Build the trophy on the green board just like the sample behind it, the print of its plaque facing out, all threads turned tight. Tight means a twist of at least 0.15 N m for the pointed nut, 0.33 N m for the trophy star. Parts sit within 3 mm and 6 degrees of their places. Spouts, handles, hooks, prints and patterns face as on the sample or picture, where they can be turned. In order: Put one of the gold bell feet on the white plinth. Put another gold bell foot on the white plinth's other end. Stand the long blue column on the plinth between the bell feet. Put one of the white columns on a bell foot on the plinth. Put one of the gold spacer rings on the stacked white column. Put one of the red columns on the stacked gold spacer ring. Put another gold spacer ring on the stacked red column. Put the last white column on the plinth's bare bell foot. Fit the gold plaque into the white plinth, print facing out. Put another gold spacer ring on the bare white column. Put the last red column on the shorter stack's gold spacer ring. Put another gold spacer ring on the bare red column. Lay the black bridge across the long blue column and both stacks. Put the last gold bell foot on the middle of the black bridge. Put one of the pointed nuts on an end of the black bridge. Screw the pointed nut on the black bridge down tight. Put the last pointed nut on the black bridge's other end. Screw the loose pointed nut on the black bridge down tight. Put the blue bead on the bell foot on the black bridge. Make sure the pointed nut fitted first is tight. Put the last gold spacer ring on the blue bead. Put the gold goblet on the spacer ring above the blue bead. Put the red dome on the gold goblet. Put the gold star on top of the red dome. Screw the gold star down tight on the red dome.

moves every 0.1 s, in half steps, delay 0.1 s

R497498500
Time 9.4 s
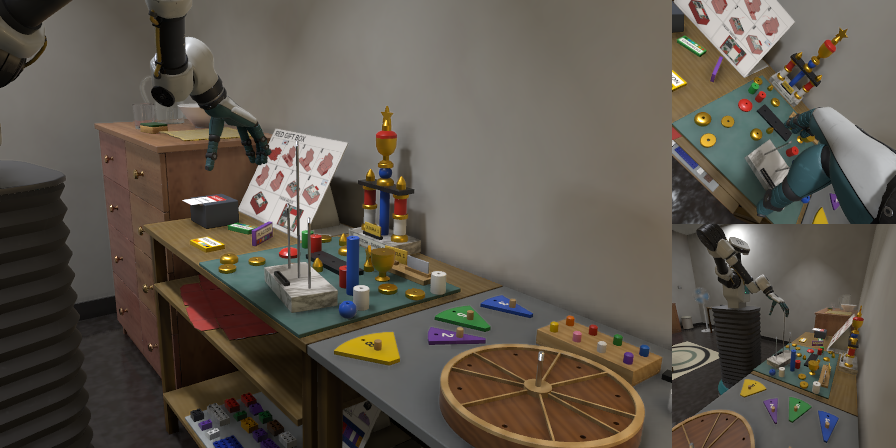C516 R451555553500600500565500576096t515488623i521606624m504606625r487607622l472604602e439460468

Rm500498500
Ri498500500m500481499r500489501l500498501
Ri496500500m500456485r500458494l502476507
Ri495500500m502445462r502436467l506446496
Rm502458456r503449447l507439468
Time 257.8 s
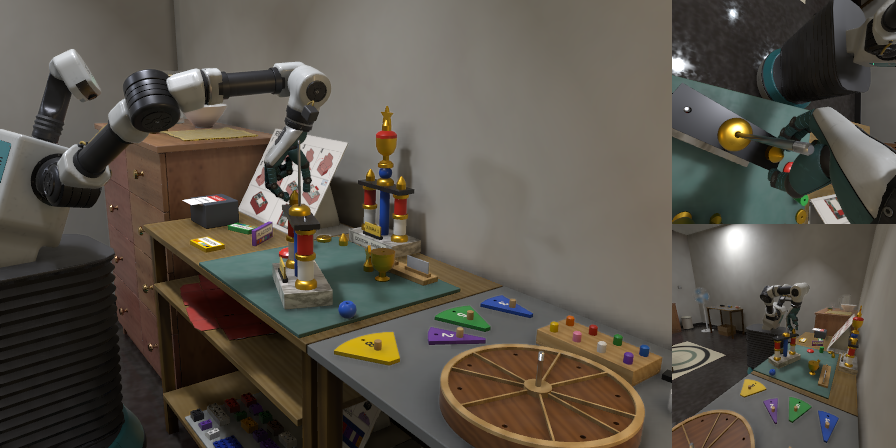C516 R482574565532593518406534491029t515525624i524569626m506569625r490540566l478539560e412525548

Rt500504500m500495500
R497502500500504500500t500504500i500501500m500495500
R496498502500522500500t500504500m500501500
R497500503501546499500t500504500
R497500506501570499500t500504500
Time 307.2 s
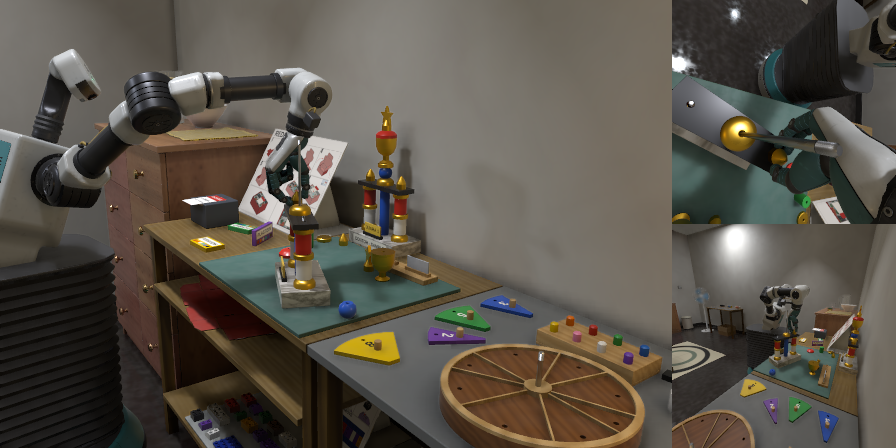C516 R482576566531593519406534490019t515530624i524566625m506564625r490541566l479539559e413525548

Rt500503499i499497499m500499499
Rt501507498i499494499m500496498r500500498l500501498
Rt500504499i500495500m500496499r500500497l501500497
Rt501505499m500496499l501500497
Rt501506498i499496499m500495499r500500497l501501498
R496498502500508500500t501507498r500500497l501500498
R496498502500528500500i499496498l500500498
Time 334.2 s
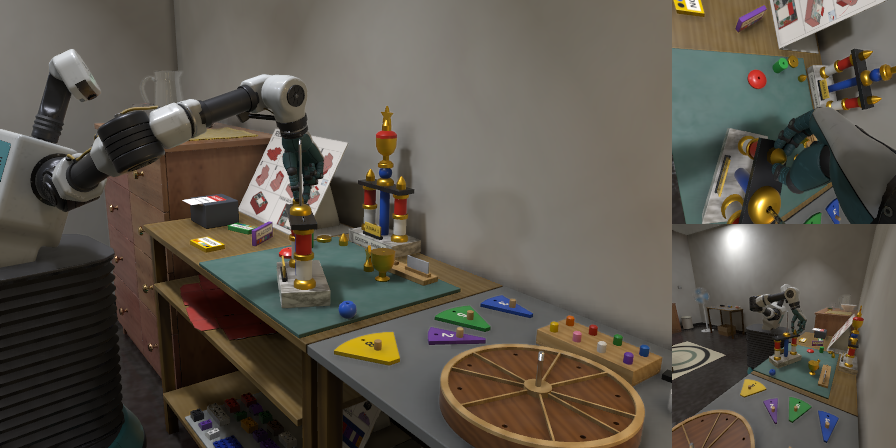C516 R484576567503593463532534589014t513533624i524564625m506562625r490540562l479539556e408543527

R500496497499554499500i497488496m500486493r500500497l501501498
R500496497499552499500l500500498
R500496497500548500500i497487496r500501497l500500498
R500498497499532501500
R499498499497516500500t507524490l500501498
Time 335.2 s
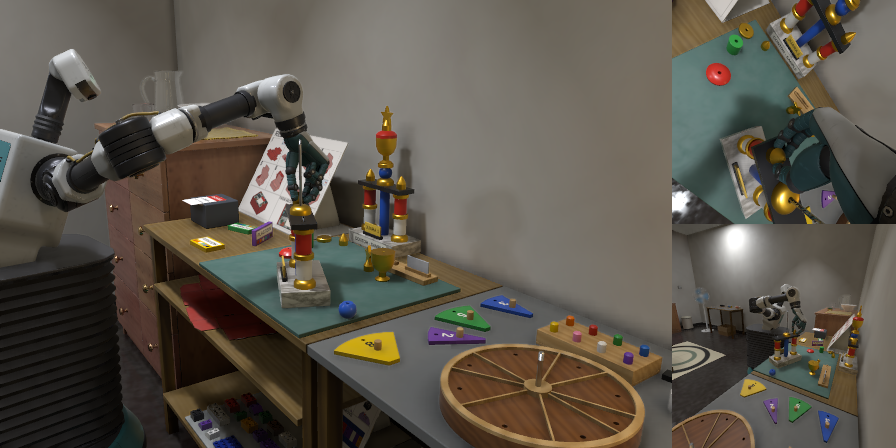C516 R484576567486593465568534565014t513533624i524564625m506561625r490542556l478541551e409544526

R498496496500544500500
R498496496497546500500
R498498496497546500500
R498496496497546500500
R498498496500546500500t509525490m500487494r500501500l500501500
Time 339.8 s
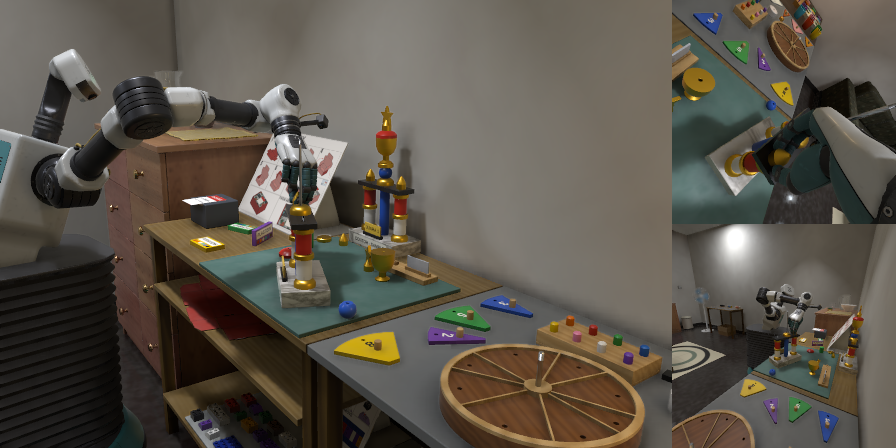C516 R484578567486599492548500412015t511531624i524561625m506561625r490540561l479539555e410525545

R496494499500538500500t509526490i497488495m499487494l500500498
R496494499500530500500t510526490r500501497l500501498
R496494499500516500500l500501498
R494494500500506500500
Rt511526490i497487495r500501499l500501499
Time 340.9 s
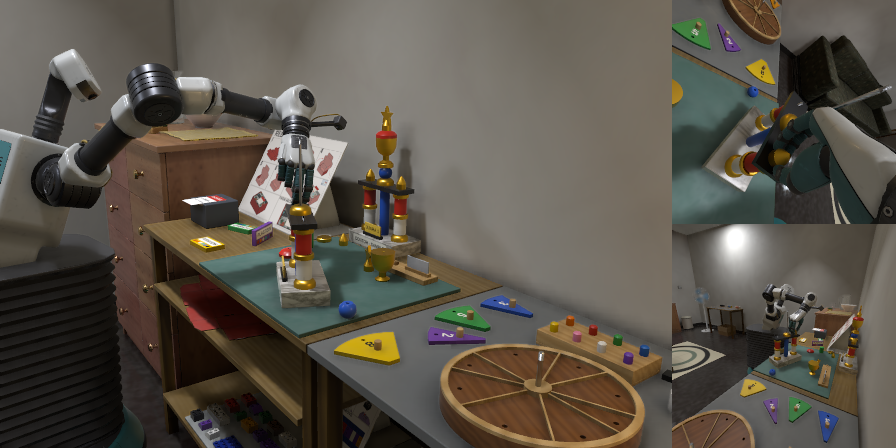C516 R483578567485599497516499401014t512531624i524561625m505561625r490542556l478542551e413521556

R497494500500534500500
R497494500500534500500
R496494499500534500500
R496494499500534500500t513526490i497486495m500488495
hold
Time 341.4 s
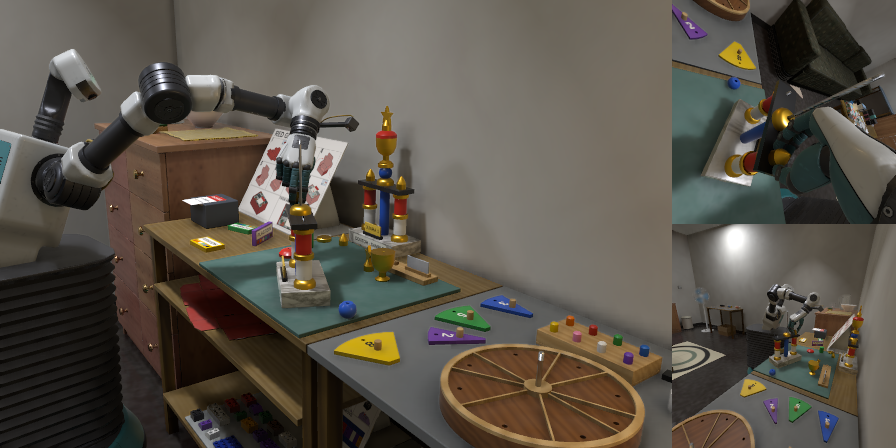C516 R484578567485599501488500401014t512531624i524561625m505561625r490542556l478542551e416521564

R497494500500510500500
hold
hold
Rt510520493i497489496m500491496
R496492499500496500500t504507498i499496499m500497499
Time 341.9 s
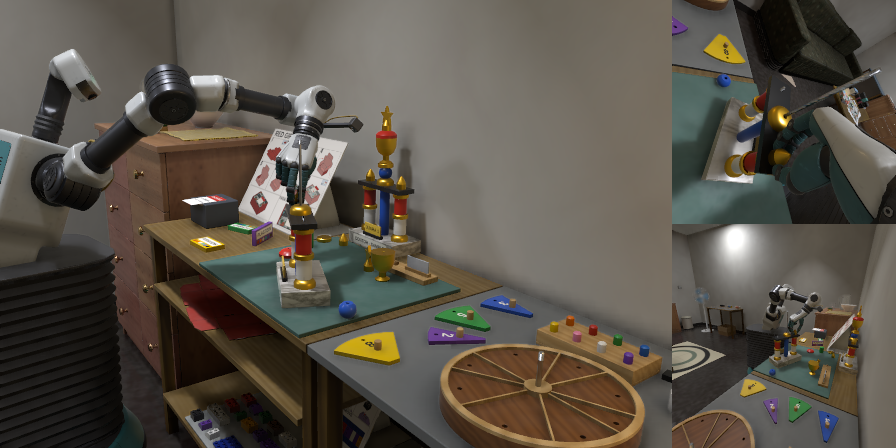C516 R484578567485599502482499402014t512531624i525561625m506561625r490542556l478542551e417522565

R496492499501474501500t500499500i500501500m500501500
R496492499501450501500t500497500i500503500m500503500
R496494499500434500500t500495500i500505500m500505500
R496496502500428500500t501494500i499508500m500508500r500500503l500498504
R496498502500428500500t503495500i499505500r500499504l500499503
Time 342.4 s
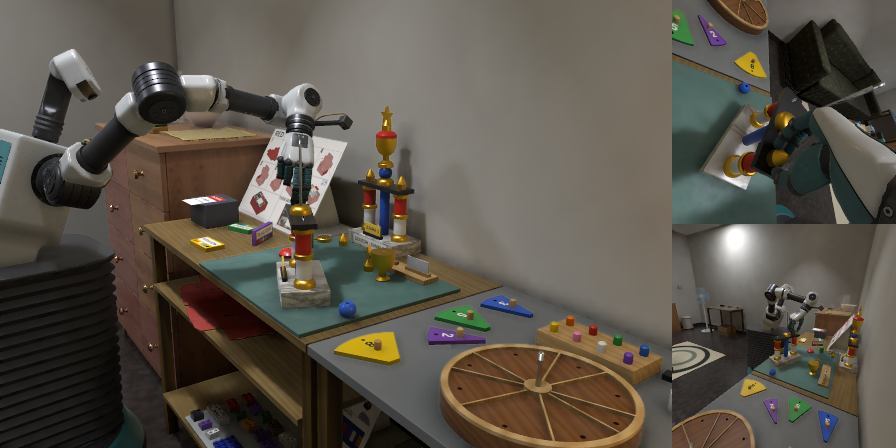C516 R483577566485599496522499402026t512526624i525567625m506567625r490542557l478542551e412521553

R496498502500428500500t503498500m501503500r500498507l501498506
R494498500500428500500r500499504l501500503
R494498500501428501500r500501503l500500503
R496498502501428501500r500500502l500500502
R496496502501432499500r500500502
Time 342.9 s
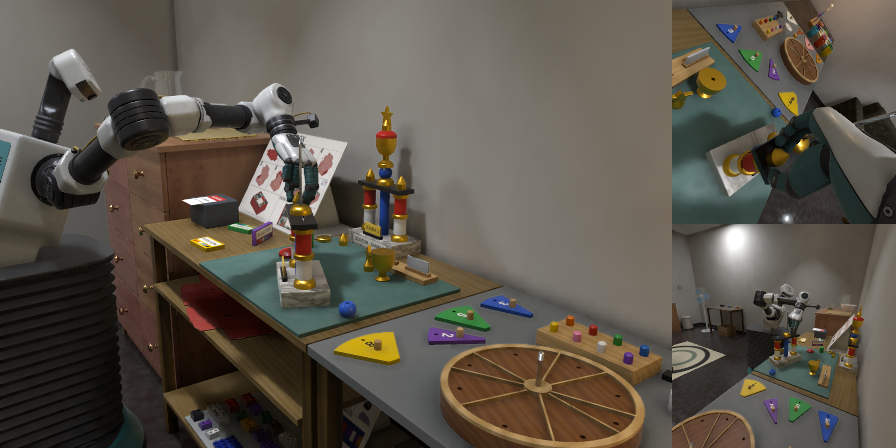C516 R483577566489599488574500433031t515524624i524570625m506570625r490542563l478540557e410537532

R496496502501456499500
R497498500500482500500r500500501l501500501
R497496500r500499501
hold
Rr500499501l500499501
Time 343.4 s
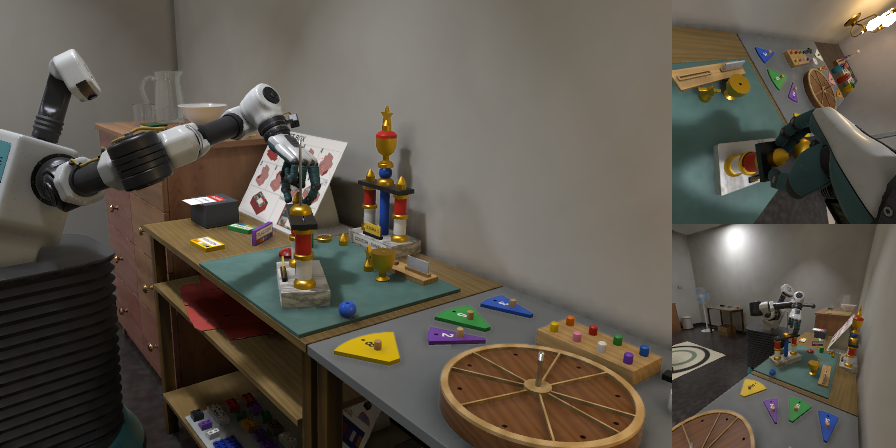C516 R483577567492599486586500449031t515524624i524569625m507570625r490540565l479540559e412550527

Rt500504500i500496500m500495500
R497498497
Rm500495500
Rt500503500i500496500m500495500
Rm500495500
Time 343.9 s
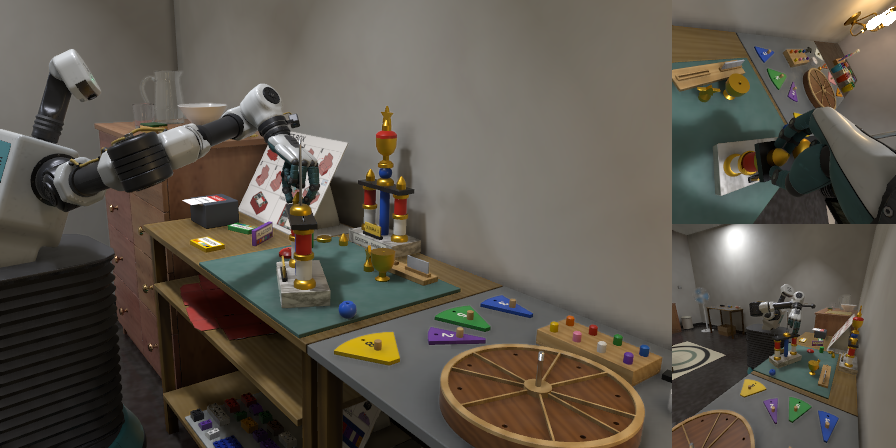C516 R483578566491599486586500449022t515528624i524565625m506564625r490540566l478539560e412550526

Rt500503501i500496501m500495500
Rt500498500i500501500m500497500
Rt501513497i499494498m499494497r500501499l501500499
Rt503527490i498487495m499488494r500500497l501500497
Rt504537483i497481493m499482490
Rt504535484r500500497l501500497
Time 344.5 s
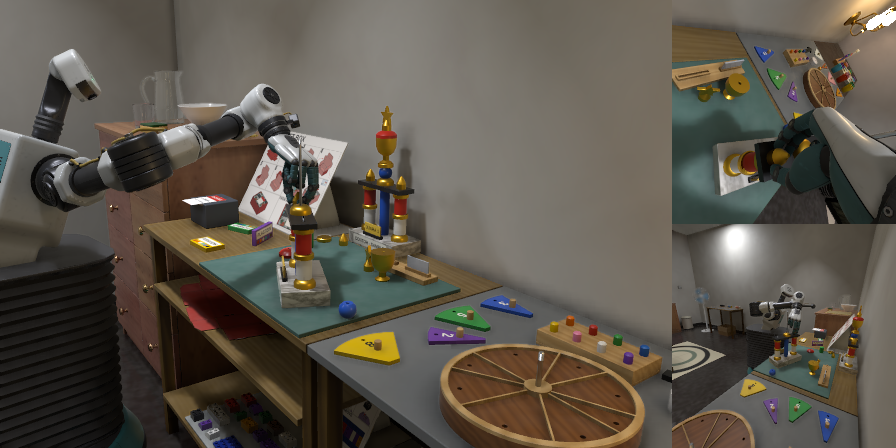C516 R483578566491599486586500448015t515531624i524563625m506559625r490540564l479539557e412551526

Rt504535484i497480493m499482491r500500497l501501497
Rt504535483i497481493
R497496503r500500497l500500498
R499496504500506500500t503537482r500501497l500500498
R499496504500522500500
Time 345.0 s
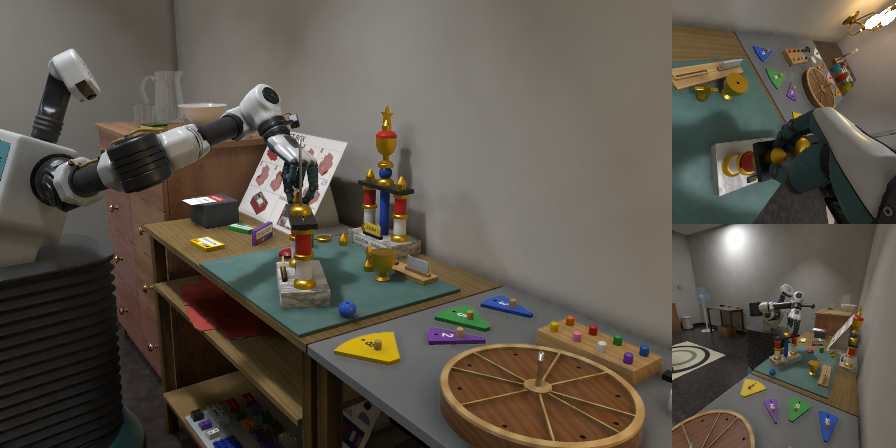C516 R483578566491599486585500447015t517530624i525562625m511560625r490540559l479540554e412549527

R499496504501534499500
R497496503501540499500i496483493m494481490r500501498l500501498
R499496501503542500500
R499496501501542501500
R497494503500542500500t510536482i495485494m494479489r500501499l500501499
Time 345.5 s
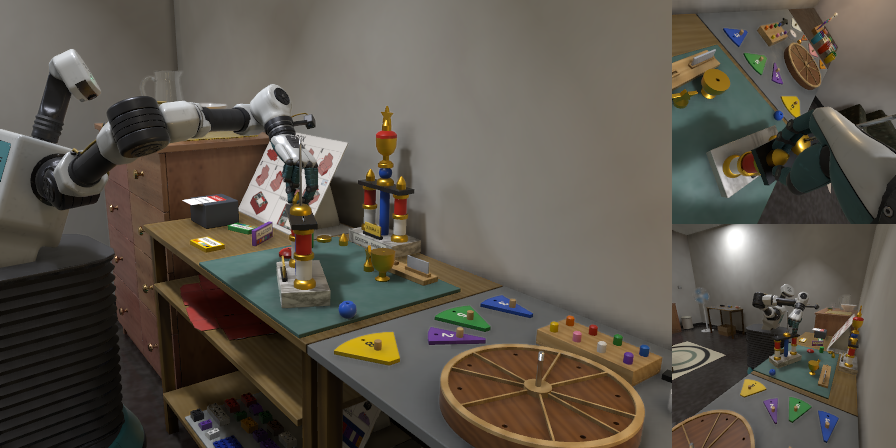C516 R483578566488599490564500423014t510531624i526559624m510560625r490541557l478541551e410532536

R496494502500542500500
R497494500500542500500t513536483r499501499
R497492500501542501500
R496492502501534501500t516536483
R496492502500520500500
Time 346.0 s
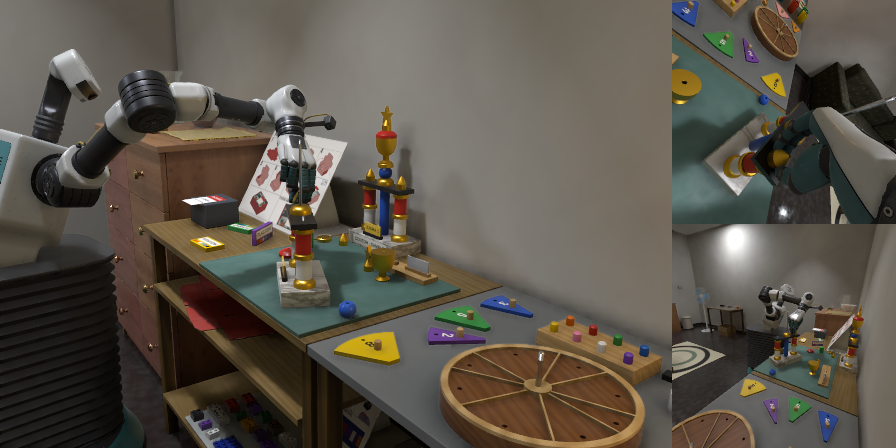C516 R484578566485599494536499407013t508532623i524560624m508560625r490542556l478542551e411523548

Rt518536482i497484494r500501500
hold
hold
Rt510520494i498492497m498490495
Rt499500500i499500500m500501500r500499500
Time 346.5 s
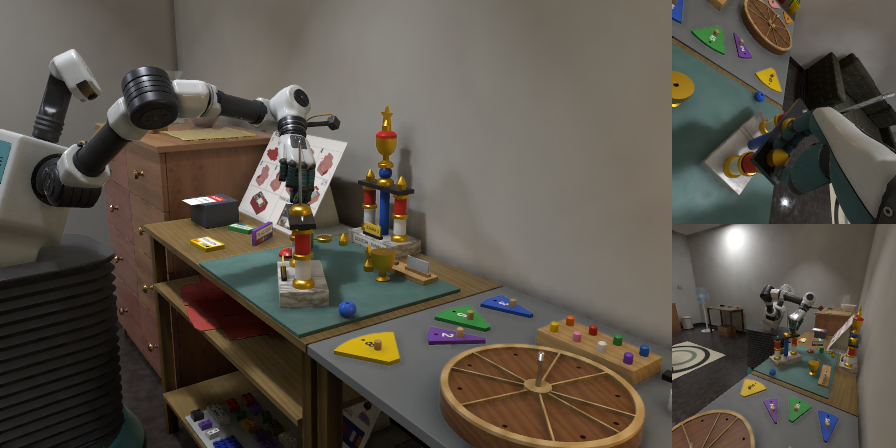C516 R483578567485599494534499406013t509532623i525560625m508559625r490543556l478542551e411523549

Rt499498500i499502500m500502500
R496494499t500496500i499504500m501504500
Rt502491500i500510500m500511500r500499502l500499501
Rt505491501i500511500m499511500r500499504l501498505
Rt505495501i500505501m498507500l500499504
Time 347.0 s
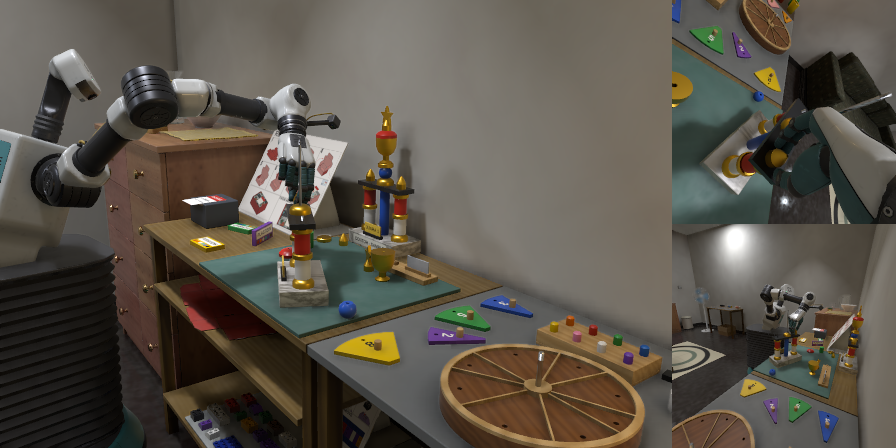C516 R483577566485599494533499406032t510523624i524570625m508570625r490541558l478540552e411523550

Rt504500501m498501500r500499506l500499503
Ri500498500r500499505l501499504
Rt502501500r500499505l501499504
Rr500500502l501500504
Rr500500502l500500502
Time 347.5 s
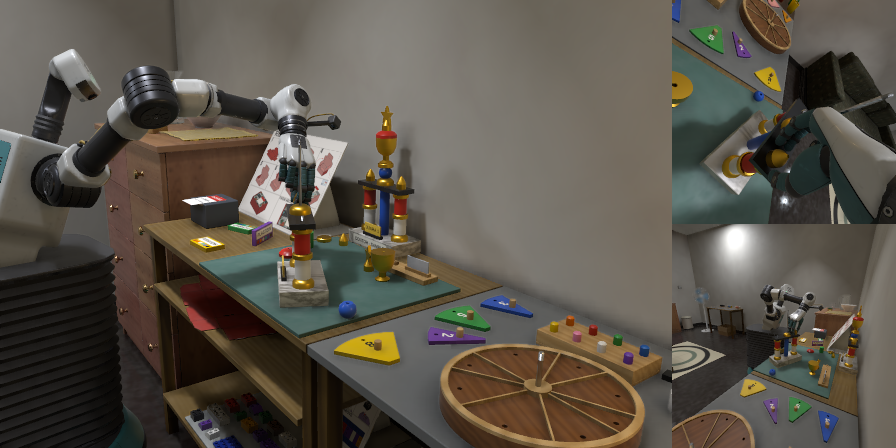C516 R483578566485599494533499406033t515523625i524571625m506571625r490540566l479539559e411523550

Rr500500501
Rt500502500m500499500
R499496501t500501500i500499500
R499494501501496499500
R497494503501480499500
R496496502500462500500
R496496502500452500500
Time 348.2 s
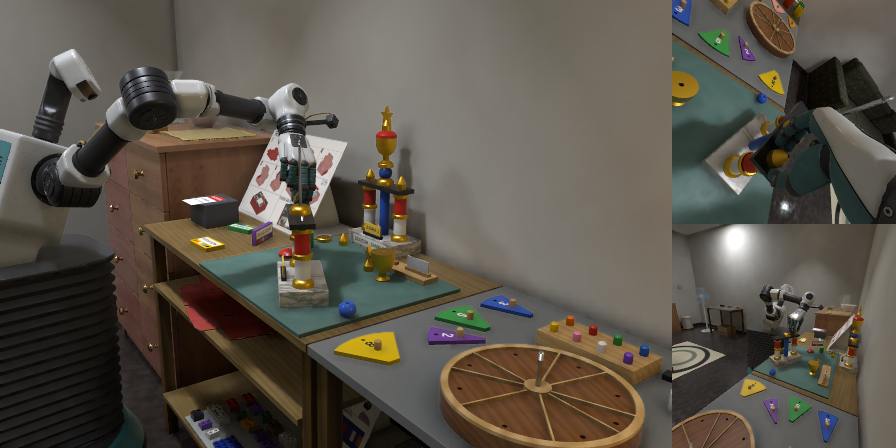C516 R484577567486599493544500410031t515524625i524570625m506570625r490540566l479539560e410524546

R497496500500450500500
R497496500500448500500
R497498500500452500500
R496498502500468500500
hold
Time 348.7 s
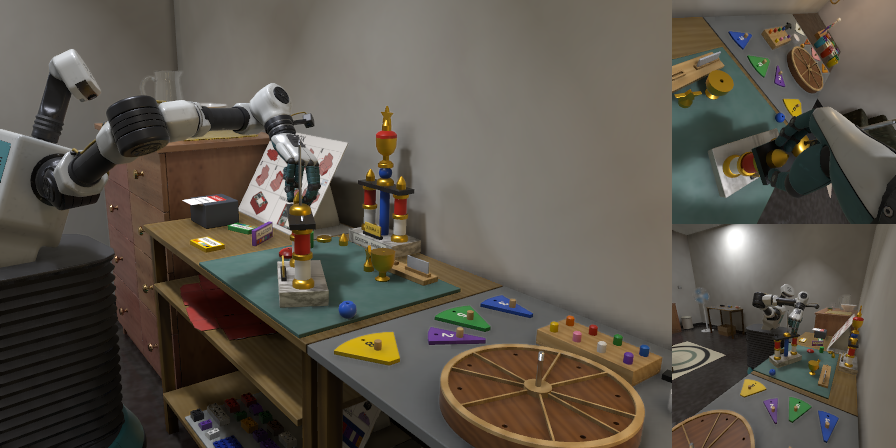C516 R484577567489599488575500434031t515524625i524570625m506570625r490540566l479539560e410537532

hold
hold
hold
Rt500505500i500496500m500495500
hold
Rt500505500i500495500m500495500
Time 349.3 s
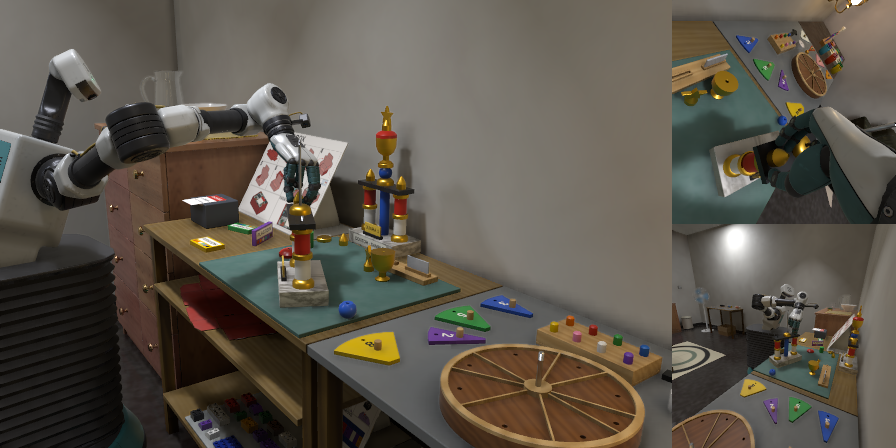C516 R484577567490599488576500435026t515526625i524568625m506567625r490540566l479539560e410538532

Rt500505500i500495500m500495500
Rt500502500i500495500m500495500
Rt500499500i499500500m500495500
Rt500502499i499499499m500499499
Rt501516496i499493498m500495497r500500499l500501499
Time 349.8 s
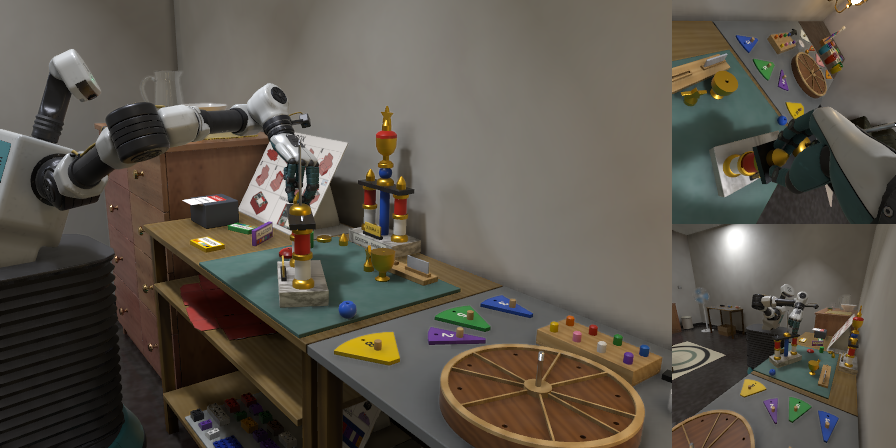C516 R484577567490599488576500435019t515528625i523564625m506562625r490540566l479539560e410538532

Rt502526491i499488496m499490495r500500497l501500497
Rt502526491i499488496m499489495l501501497
Ri498488496r500500497
Rr500500497l501500498
Rt503524491l500500498
Ri498488496r500500497l500500498
R497496500500508500500
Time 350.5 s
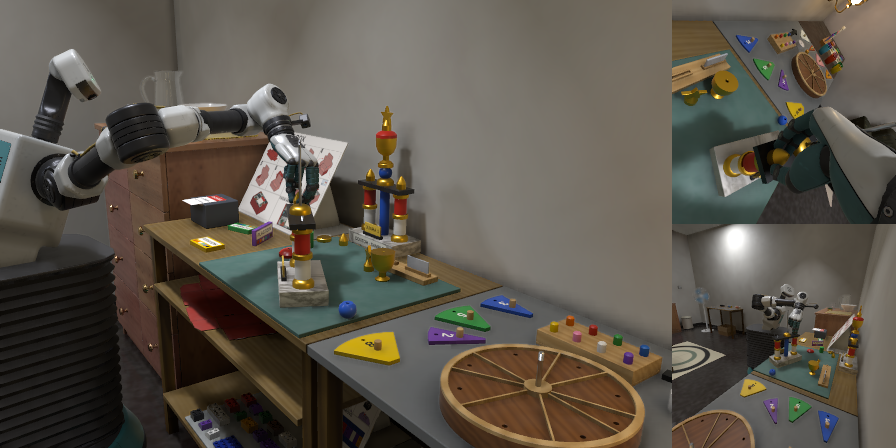C516 R483578567490599488576500435015t515531624i524563625m506560625r490540561l479540555e410538531

R499498499500522500500r500501497l500501498
R499500499500536500500
R499500499500542500500t503526490i498487496r500501498l500501498
R499498499500542500500t505529488i497486495m500489495r500501498l500501498
R499498499500542500500t507532486i497484494m500487494
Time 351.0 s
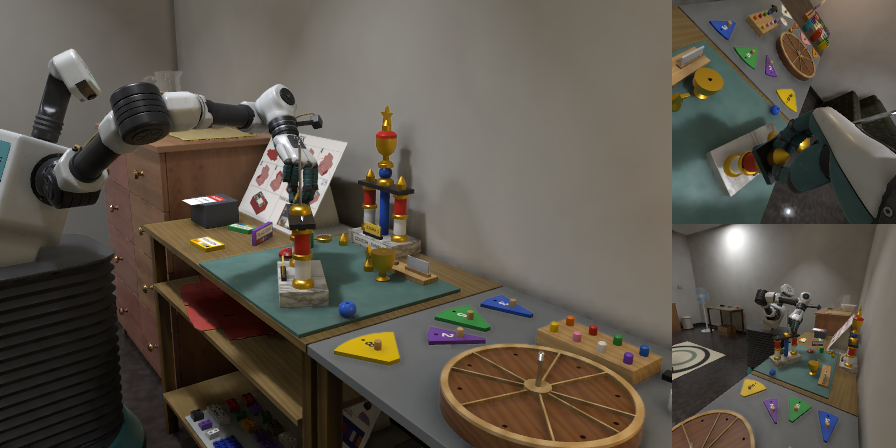C516 R484578567487599491555500417014t511532624i524561625m506560624r490541557l478541552e410527541

R499498499500540500500t509532486r500501499l500501499
R497498497500542500500m499486494r499501499
R496496499500542500500t512533485i497486495
R496496499500542500500
R496496499500532500500t515532486m499486493r500501500
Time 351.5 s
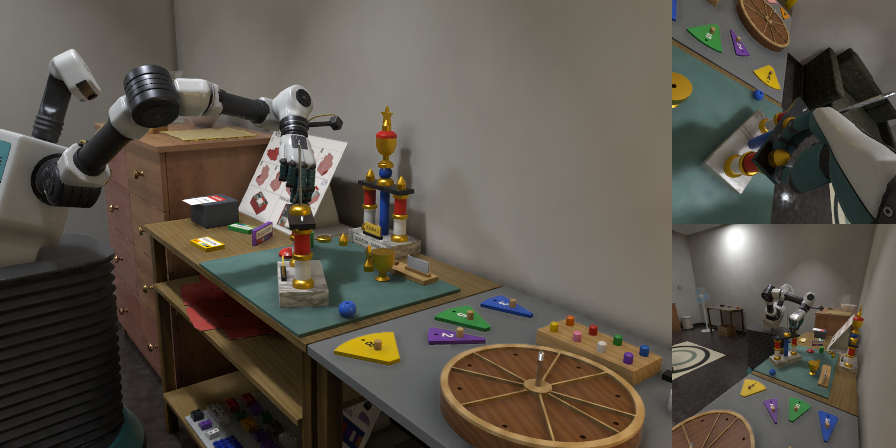C516 R484578567485599496524499403012t507533623i525560624m506560625r490542556l478542551e412522553

R496496499500518500500
Rt518532486
hold
Rt520532485i495486495
Rt516525491i497489497m499489495
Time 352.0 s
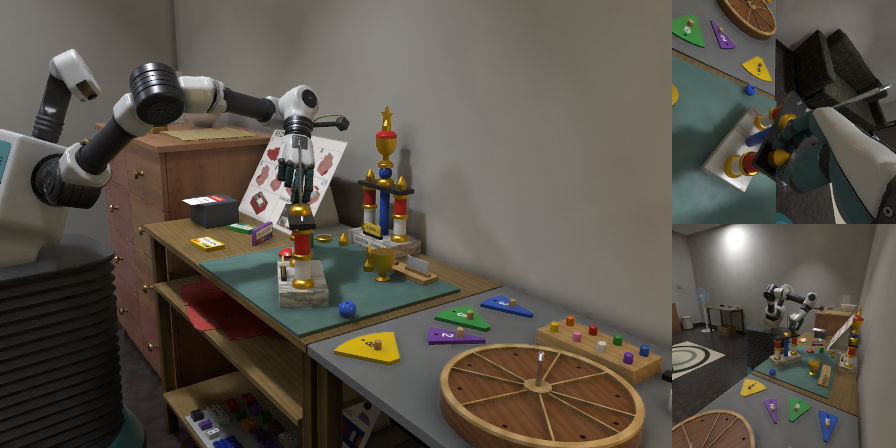C516 R484578567485599497517499401012t507533623i525560624m506560625r490543556l478542551e413521555

Rt505509498i499496499m500496499
Rt498499500i501500500m500501500
Rt498497500i500502500m500503500
Rt499496500i500505500m500505500
Rt505490500i501512500m500511500r500499502l501498502
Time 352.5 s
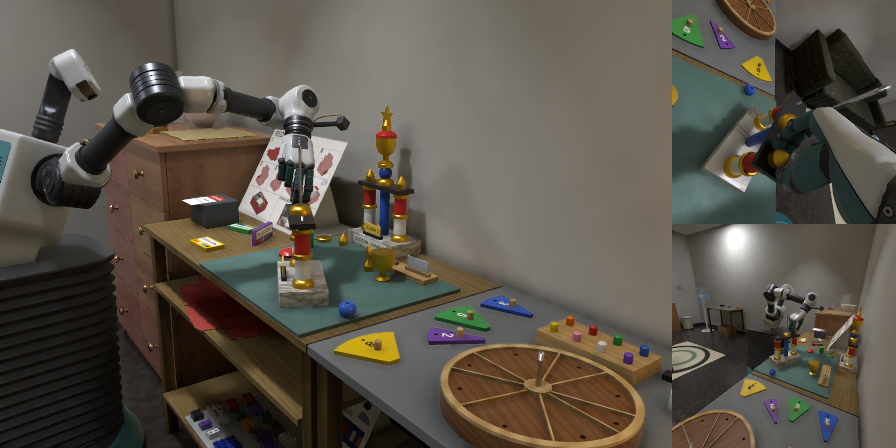C516 R484578567485599497516499401018t506529624i526562625m506563625r490543556l478542551e413521556

Rt507492500i500513500m500509500r500498506l500499503
Rt507495500i499513500m500505500r500499504l501498506
Ri497509500r500499503l500499503
Rt502501501i496506501r500500502l501498503
Ri497503501l501499503
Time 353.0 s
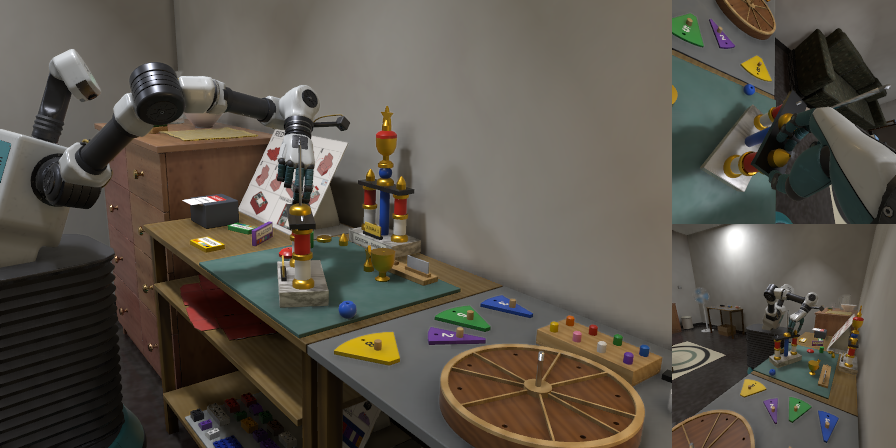C516 R484578567484599497516499401037t514522624i523578625m506571625r490541562l478539556e413521556

Ri498500501r500500502
Ri499498500r500500502l500500502
Rt501500500i499497500r500500502
Ri500496500r500500502
Ri500496500
R497496500t500501500i502496500m500499500
R499494501i502496500
R500494503500488500500i502496500
